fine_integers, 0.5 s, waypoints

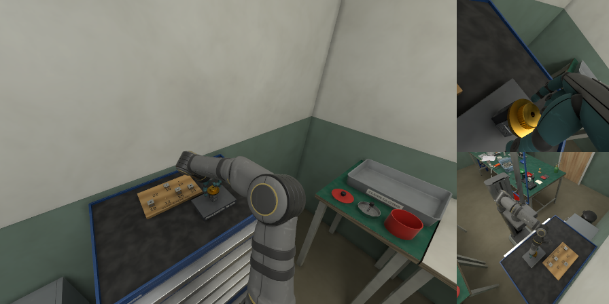R 490 -157 87, 1 2 -100, 15 -99 -1, 43, tips 12 0 104, 13 75 105, 6 37 62. Base. Camera 12 106 605, 69 -49 -53, -58 -82 0
48968,-15738,8723,-31182,-2290,-185,4299,1154,2,10403,1309,7464,10499,554,3657,6193,0,0,0

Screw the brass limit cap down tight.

48974,-15373,8340,-23606,-20676,23,3976,1300,354,10434,1311,7481,10499,555,3659,6194,10,3,-3
